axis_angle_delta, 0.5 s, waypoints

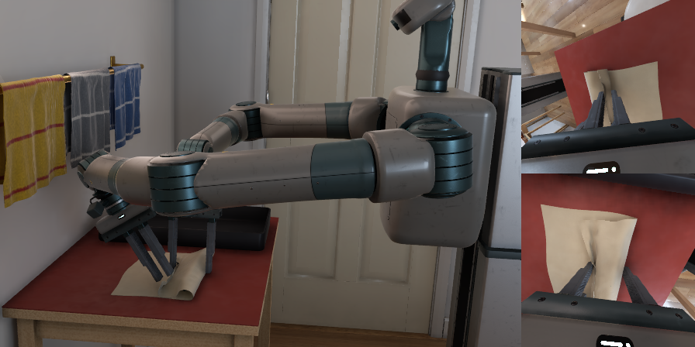R 554 -26 16, 0 14 -99, -100 -1 0, 73. L 596 62 33, -53 0 -85, 85 0 -53, 17. Base. Camera 272 1220 539, 10 -97 -23, -99 -11 3

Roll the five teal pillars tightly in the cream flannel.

right gripper: 6.9
left position: 1.2 0.1 0.7; rotation: -0.71 -0.64 0.31 2.4; gripper: 2.5
base: 0.0 0.0 0.0
